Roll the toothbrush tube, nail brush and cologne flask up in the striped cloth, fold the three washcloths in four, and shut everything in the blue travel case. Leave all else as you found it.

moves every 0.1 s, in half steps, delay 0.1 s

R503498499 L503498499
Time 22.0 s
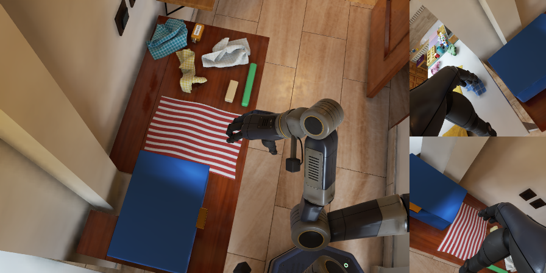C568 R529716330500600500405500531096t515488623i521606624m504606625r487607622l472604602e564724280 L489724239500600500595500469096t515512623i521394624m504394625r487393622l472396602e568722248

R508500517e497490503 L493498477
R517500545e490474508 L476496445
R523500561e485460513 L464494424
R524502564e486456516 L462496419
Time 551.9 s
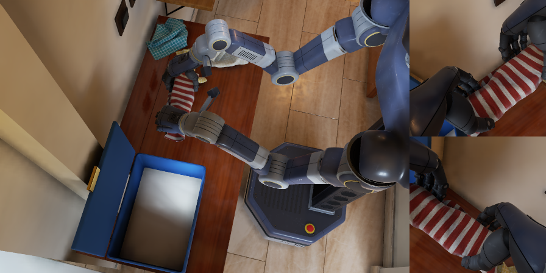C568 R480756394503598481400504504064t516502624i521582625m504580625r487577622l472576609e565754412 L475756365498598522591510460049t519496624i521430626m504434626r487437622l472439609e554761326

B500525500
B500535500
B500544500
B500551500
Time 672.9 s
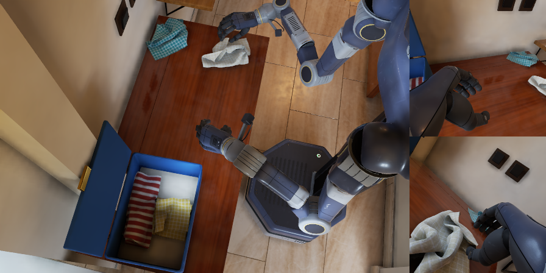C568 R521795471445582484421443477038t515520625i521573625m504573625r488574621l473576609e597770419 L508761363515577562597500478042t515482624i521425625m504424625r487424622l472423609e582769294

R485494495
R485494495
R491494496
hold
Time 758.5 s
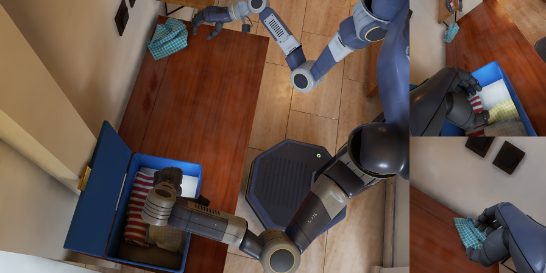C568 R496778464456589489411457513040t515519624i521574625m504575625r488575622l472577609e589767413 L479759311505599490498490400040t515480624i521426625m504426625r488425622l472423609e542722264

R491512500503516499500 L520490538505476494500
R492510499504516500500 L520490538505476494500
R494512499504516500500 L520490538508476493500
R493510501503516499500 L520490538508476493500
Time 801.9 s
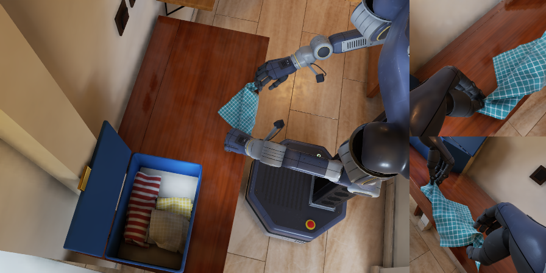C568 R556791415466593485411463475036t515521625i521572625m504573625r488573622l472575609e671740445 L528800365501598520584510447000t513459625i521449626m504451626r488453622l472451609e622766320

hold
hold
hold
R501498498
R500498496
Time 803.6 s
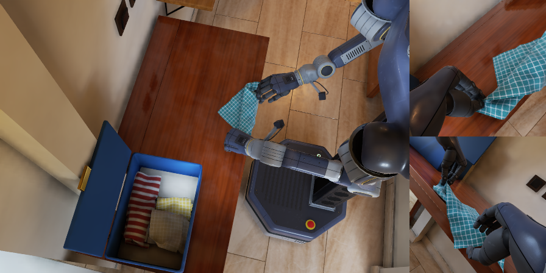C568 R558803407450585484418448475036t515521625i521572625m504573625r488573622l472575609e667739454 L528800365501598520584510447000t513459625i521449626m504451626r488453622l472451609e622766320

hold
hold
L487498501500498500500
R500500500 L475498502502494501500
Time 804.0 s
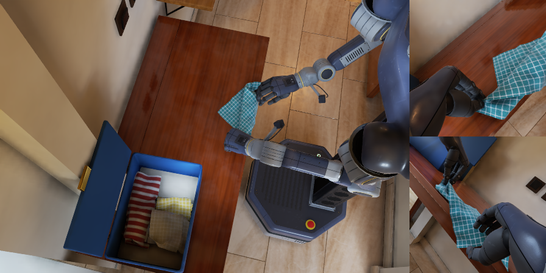C568 R558804406449585484419447475036t515521625i521572625m504573625r488573622l472575609e665740454 L528800365501598520585510448000t513459625i521449626m504451626r488453622l472451609e622766320

L471500502501492503500
L470500504501492503500
L470498504501494503500
L472498503501494503500
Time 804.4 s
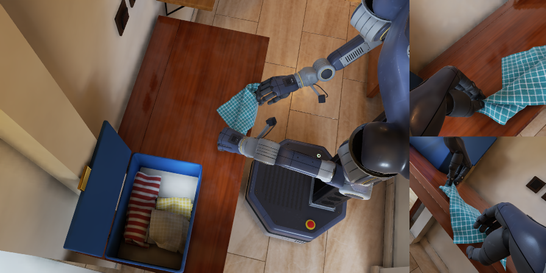C568 R558804406449585484419447475036t515521625i521572625m504573625r488573622l472575609e665740454 L521800366498598520587512452000t513459625i521449626m504451626r488453622l472451609e617768319

L471498502501492503500
L473498501501492503500
L485498500
L496498500
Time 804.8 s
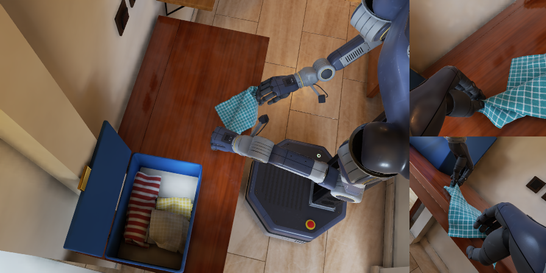C568 R558804406449585484419447475036t515521625i521572625m504573625r488573622l472575609e665740454 L515800367496598521589513457000t513459625i521449626m504451626r488453622l472451609e611770317

hold
hold
L495500496
L487500494500498500500
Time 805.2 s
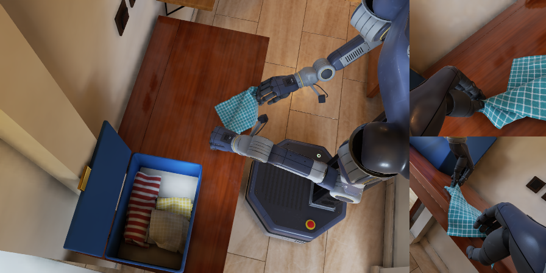C568 R558804406449585484419447475036t515521625i521572625m504573625r488573622l472575609e665740454 L514800367496598521589513457000t513459625i521449626m504451626r488453622l472451609e610770317

L484500493
L484498493502498501500
L484498493
L485500493500498500500
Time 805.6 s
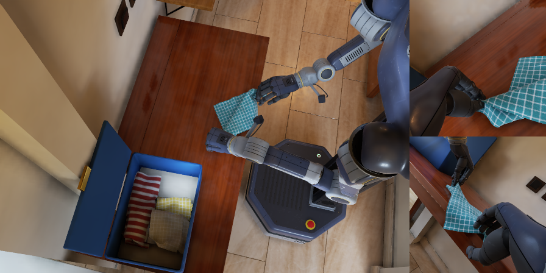C568 R558804406449585484419447475036t515521625i521572625m504573625r488573622l472575609e665740454 L511800366495598522590514458000t513459625i521449626m504451626r488453622l472451609e607771316

L485500493
L485498493500498500500
L484498493
L485500495500498500500
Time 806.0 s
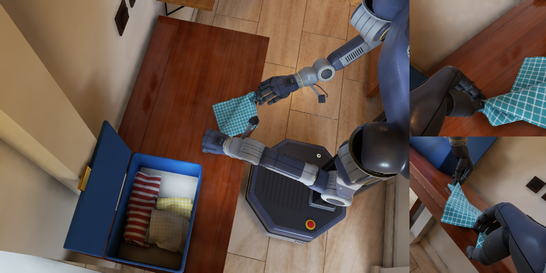C568 R558804406449585484419447475036t515521625i521572625m504573625r488573622l472575609e665740454 L507800365495598521591513460000t513459625i521449626m504451626r488453622l472451609e603771315

L491500496
hold
hold
hold
R502500496
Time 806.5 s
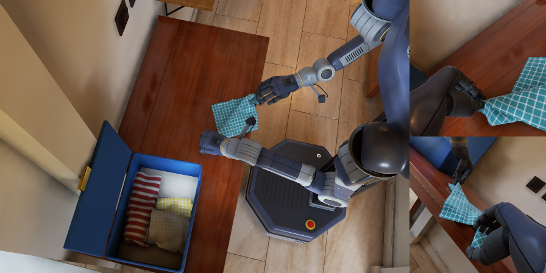C568 R558804406449585484419447475036t515521625i521572625m504573625r488573622l472575609e665740454 L505800364495598521591513460000t513459625i521449626m504451626r488453622l472451609e601772314

R499500484498508499500 L497498503502498501500
R496502470496516500500 L493500506
R496500461497518501500 L491500505504498502500
R496500461498518499500 L491498505504496502500
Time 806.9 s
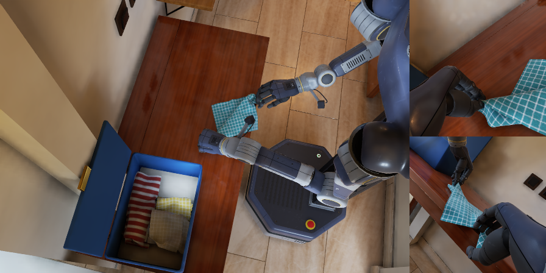C568 R557804402448584487417447483036t515521625i521572625m504573625r488573622l472575609e669742445 L504800365495597522591514461000t513459625i521449626m504451626r488453622l472451609e600772314

R495500463496518500500 L491498505504496500500
R497502463496518500500 L491500505504496500500
R496502465496518498500 L490500507504496502500
R494502464496518500500 L490500507504496502500
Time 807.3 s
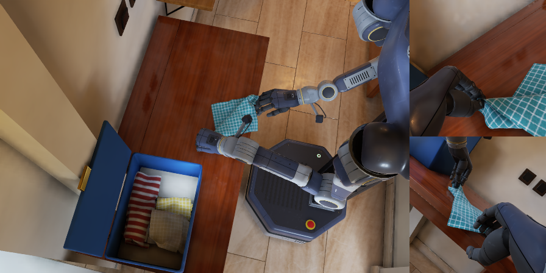C568 R556805394447584492416447496036t515521625i521572625m504573625r488573622l472575609e673745424 L502800366494597525592515465000t513459625i521449626m504451626r488453622l472451609e598772313

R495502463496518500500 L491500505
R497502463496518500500 L491498505502498501500
R496502465496518500500e492498446 L492498507504496500500
R495500467496518498500e491498452 L492500507504496500500
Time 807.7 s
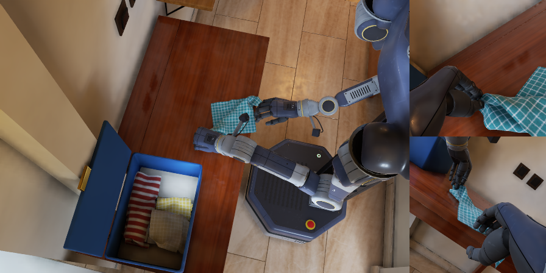C568 R554805386446584498416447510036t515521625i521572625m504573625r488573622l472575609e672745407 L499800368493596527593516467000t513459625i521449626m504451626r488453622l472451609e596772313

R498500479e494498471 L496500505
Re499500493
R502500501499500502500 L502498501
R502498501
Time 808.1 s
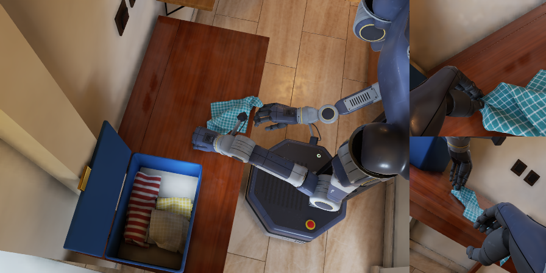C568 R554805382447585500416447516036t515521625i521572625m504573625r488573622l472575609e671745400 L498800369493596528593517468000t513459625i521449626m504451626r488453622l472451609e595772312

hold
hold
hold
hold
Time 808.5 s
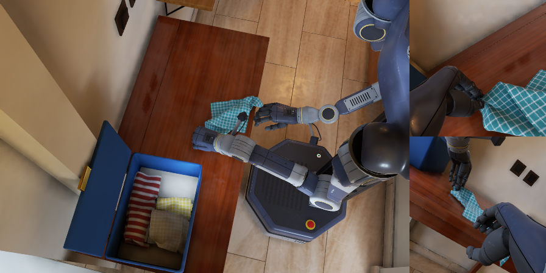C568 R554805382446584500417447516036t515521625i521572625m504573625r488573622l472575609e671745401 L498800369493596528593517468000t513459625i521449626m504451626r488453622l472451609e595772312

hold
hold
hold
hold
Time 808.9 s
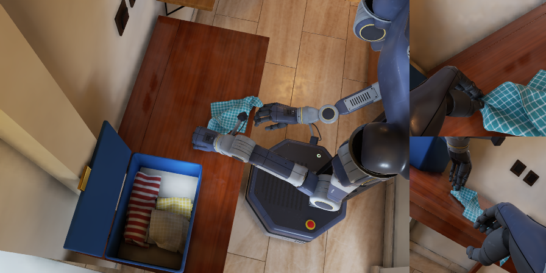C568 R554805382446584500417447516036t515521625i521572625m504573625r488573622l472575609e671745401 L498800369493596528593517468000t513459625i521449626m504451626r488453622l472451609e595772312

hold
hold
hold
hold
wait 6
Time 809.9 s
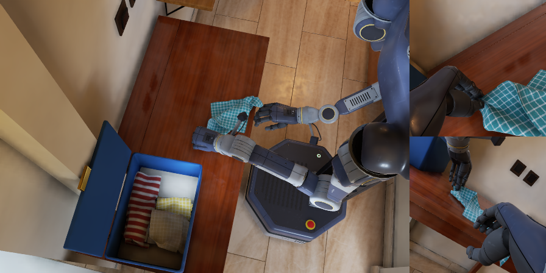C568 R554805382446584500417447516036t515521625i521572625m504573625r488573622l472575609e671745401 L498800369493596528593517468000t513459625i521449626m504451626r488453622l472451609e595772312

hold
hold
hold
hold
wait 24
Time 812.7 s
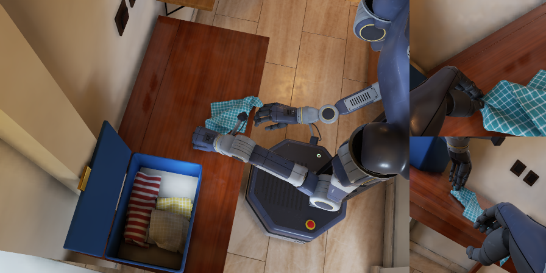C568 R554805382446584500417447516036t515521625i521572625m504573625r488573622l472575609e671745401 L498800369493596528593517468000t513459625i521449626m504451626r488453622l472451609e595772312

hold
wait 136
Re497508521
Re493516539
R500500500e491520544
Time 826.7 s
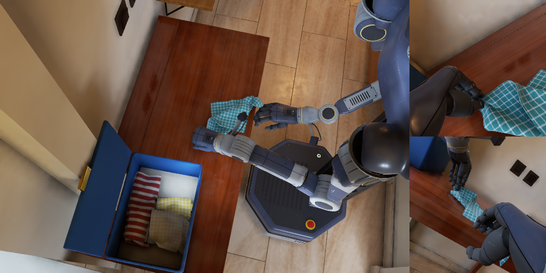C568 R554805382446584500417447516036t515521625i521572625m504573625r488573622l472575609e671746403 L498800369493596528593517468000t513459625i521449626m504451626r488453622l472451609e595772312

Re488520545
Re487520547
Re484520550
R500498500e479520552
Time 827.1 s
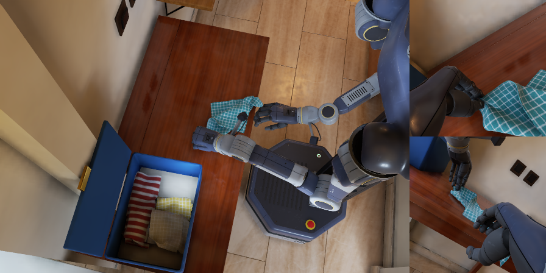C568 R554805382446584500417447516036t515521625i521572625m504573625r488573622l472575609e669750413 L498800369493596528593517468000t513459625i521449626m504451626r488453622l472451609e595772312

Re475520550
Rt500497500i500503500m500502500r500503500l500503500e474520548
R497500497505508502500t500489500i500511500m500511500r500511500l500509500
R492498490511518505500
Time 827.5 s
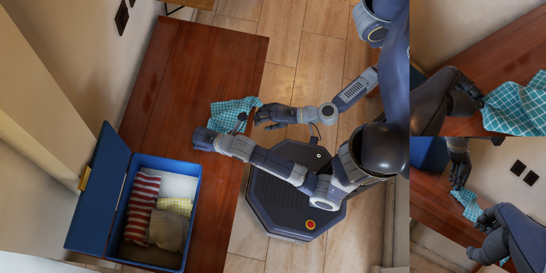C568 R554805382446584500417447517039t515520625i521574625m504574625r488574622l472576609e663755424 L498800369493596528593517468000t513459625i521449626m504451626r488453622l472451609e595772312

R489498486514522504500
R487498485515522505500l500502500
R486498487515522507500l500502500
R487496490513522506500
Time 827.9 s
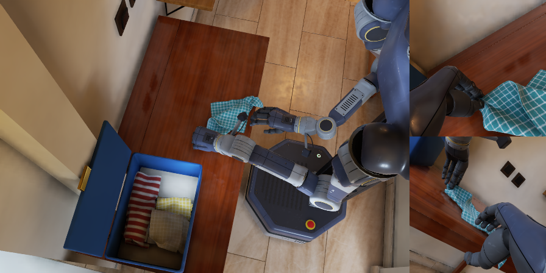C568 R551805380444581519423441524058t515511625i521583625m504584625r488584622l472584609e657760418 L498800369493596528593517468000t513459625i521449626m504451626r488453622l472451609e595772312

R487500490512520503500
R485504489510518502500l500501500
R483504490511516500500
R482506492511516500500
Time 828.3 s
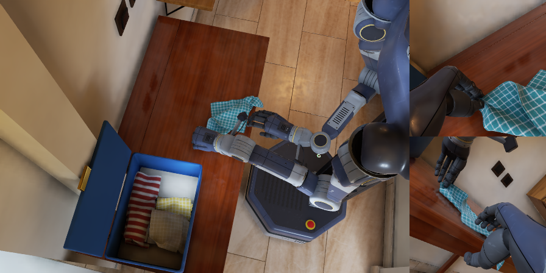C568 R547805379446577534428437530058t515510625i521583625m504584625r488584622l472586609e647766412 L498800369493596528593517468000t513459625i521449626m504451626r488453622l472451609e595772312

R483506490508516501500
R483506490508516501500
R484506491509516500500
R483504490509514500500
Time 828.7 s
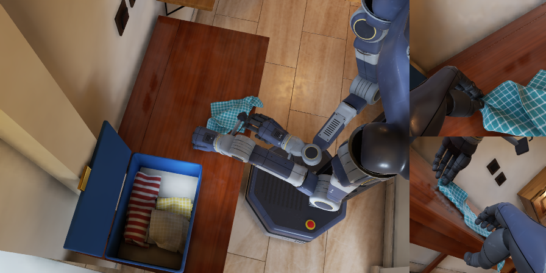C568 R543806377451574547433434534058t515510625i521583625m504584625r488584622l472586609e639767402 L498800369493596528593517468000t513459625i521449626m504451626r488453622l472451609e595772312

R488502492506510501500
hold
hold
hold
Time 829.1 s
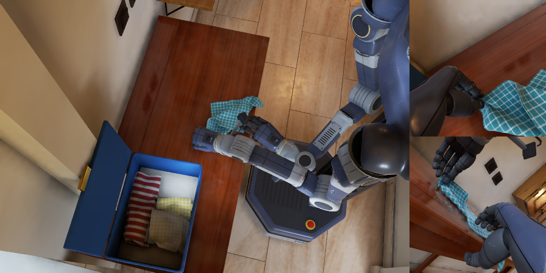C568 R541807376454572552435433536058t515510625i521583625m504584625r488584622l472586609e636766393 L498800369493596528593517468000t513459625i521449626m504451626r488453622l472451609e595772312

hold
hold
R501498503
hold
R504500502
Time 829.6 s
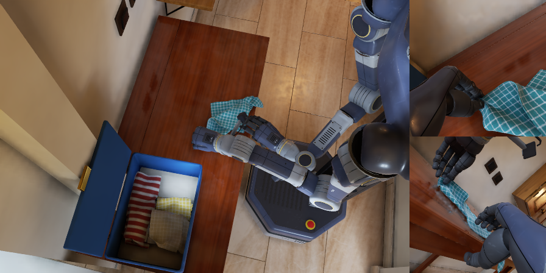C568 R541807376454572552435433536058t515510625i521583625m504584625r488584622l472586609e636766393 L498800369493596528593517468000t513459625i521449626m504451626r488453622l472451609e595772312

hold
hold
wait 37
R498502499
R497506497
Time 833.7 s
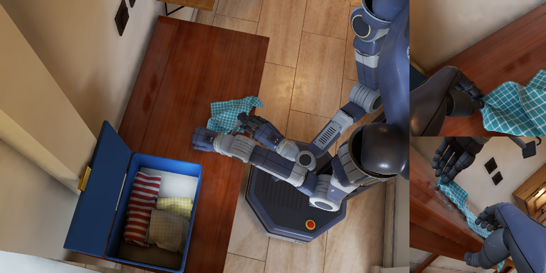C568 R541807377454572552435433536058t515510625i521583625m504584625r488584622l472586609e636766393 L498800369493596528593517468000t513459625i521449626m504451626r488453622l472451609e595772312

R497508497
R497508497
hold
hold
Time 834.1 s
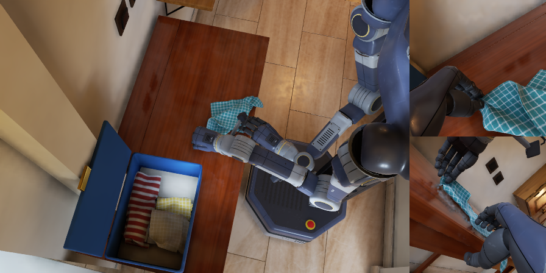C568 R540808376454572552435433536058t515510625i521583625m504584625r488584622l472586609e635765392 L498800369493596528593517468000t513459625i521449626m504451626r488453622l472451609e595772312

R502500501
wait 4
R502500501
hold
hold
R502500501
hold
hold
R503500499
hold
hold
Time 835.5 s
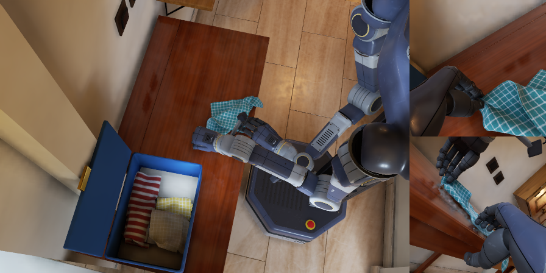C568 R540809376454572552435433536058t515510625i521583625m504584625r488584622l472586609e635765391 L498800369493596528593517468000t513459625i521449626m504451626r488453622l472451609e595772312

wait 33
R502500501
hold
R502500501
R502502501
hold
hold
hold
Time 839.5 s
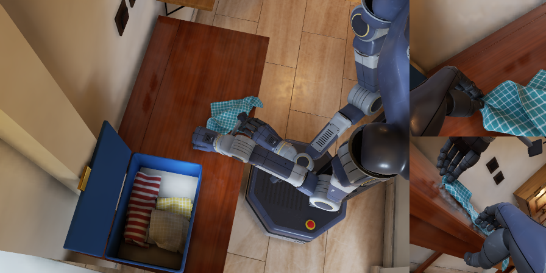C568 R540809376454572552435433536059t515510625i521584626m504584625r488584622l472586609e635765391 L498800369493596528593517468000t513459625i521449626m504451626r488453622l472451609e595772312

hold
hold
hold
Ri500499501
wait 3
Ri500498500
Rt500505500i500497499m500495500r500495500l500494500
R504500502t500512500i500490499m500488500r500488500l500487500
R504498500i500489500m500488500r500488500l500487500
R505498498t500511500i500488500m500488500r500488500l500489500
R508500497t500500499i500499500m500499500r500498500l500499500
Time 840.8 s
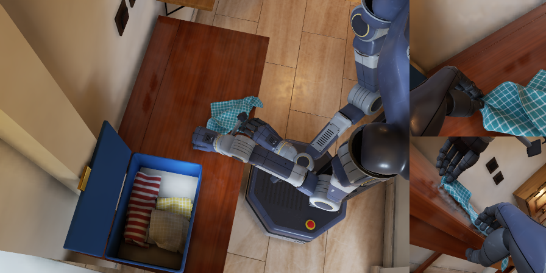C568 R540809376454572552435432536044t515519625i521580625m504576626r488574622l472575609e635765392 L498800369493596528593517468000t513459625i521449626m504451626r488453622l472451609e595772312

R508500497t501509498i500494499m501496499r500499500l501500500
R506498496t502520495i500487498m501492498r500500499l501500500
R505496498t503529491i500481497m501489497l500498500
R505496498t502523493i500485497r500498500
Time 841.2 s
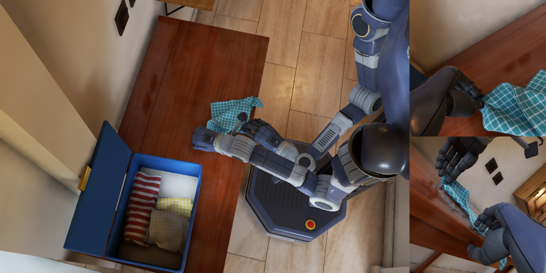C568 R541808375454572552435433536032t515527623i521576625m504573625r488570622l473572609e636765391 L498800369493596528593517468000t513459625i521449626m504451626r488453622l472451609e595772312

R503498499t503514496i500489498m500494499r500497500l500497500
R502500501t503505499i500494499r500496500l500496500
R502500501t502498501i500497500m500499501r500496500l500496500
R502500501t502496502i500499500r500497500l500496500
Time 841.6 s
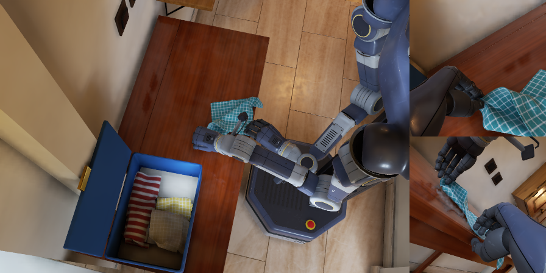C568 R543807374454572552435433536013t514538621i521568624m504565624r488566621l473569609e637765392 L499800369492596528593517468000t513459625i521449626m504451626r488453622l472451609e595772312

R502498501r500498500
Rt501490503i500498501m499502501r500503500l500503500
Rt500490502
Rt500494502i500497501r500503500
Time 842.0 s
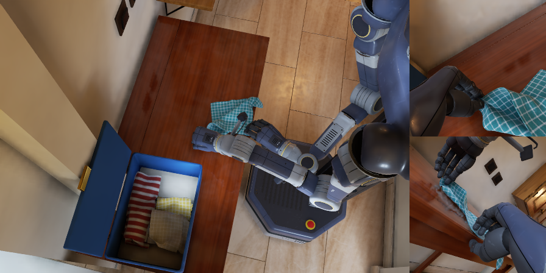C568 R543807374454572552435433536019t516533623i521568625m504565625r488564621l473565609e637765392 L498800369493596528593517468000t513459625i521449626m504451626r488453622l472451609e595772312

Rt500499500
R502500501t500501500
hold
Ri500497499
hold
